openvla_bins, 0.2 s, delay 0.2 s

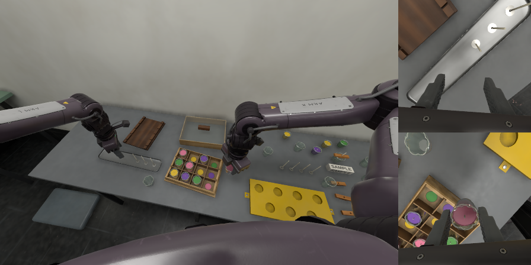R 132 145 600, 0 62 79, 46 70 -55, 40. L -382 87 692, 0 62 79, 45 70 -55, 58. Base. Head -9 52. Camera 1567, 0 -62 -79

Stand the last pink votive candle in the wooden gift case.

103 144 133 128 128 128 80 127 128 128 128 128 128 134 128 128 128 128 128
